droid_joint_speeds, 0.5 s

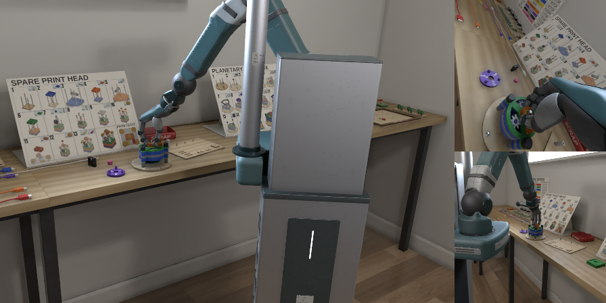R joints -69 25 122 -4 0, 234 487 81, 0 0 -100, 36 93 0, 17, tips 16 32 124, 24 63 125, 6 65 125. Torso joints 610. Base. Camera -1191 221 558, 94 1 -33, 2 -100 4

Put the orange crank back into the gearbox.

[0.00, 0.00, 0.00, 0.00, 0.00, 0.71, 0.000, -0.018, 0.001, 0.001, 0.016, 0.001, 0.000, 0.011, 0.000, 0.000, 0.000, 0.000, 0.000]
